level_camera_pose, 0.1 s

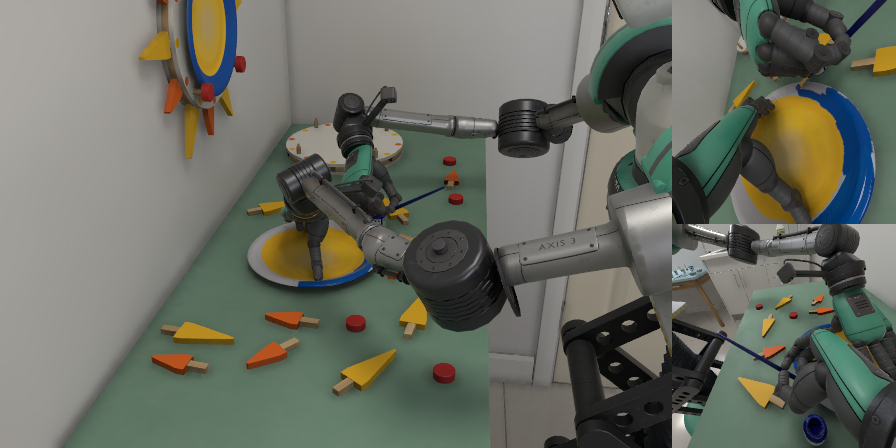R 88 538 1073, 60 71 -37, -48 -4 -87, 0, tips 17 38 106, 19 54 108, 7 45 62, -10 43 56, -22 42 51. L -48 601 1037, 0 100 0, 5 1 -100, 96, tips 15 36 106, 21 -130 107, 4 -129 109, -13 -131 105, -31 -125 83. Base. Camera 603, -1 46 89, 100 3 0
R522635518560571463452496413000t500500500i500500500m500500500r500500500l500500500 L488650509500600500505501400096t500500500i500500500m500500500r500500500l500500500 B500500500

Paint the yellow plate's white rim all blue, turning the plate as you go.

R524634520560571465452497412000t502521489i507476473 L488651509500600500505500400096t501501500m499498499
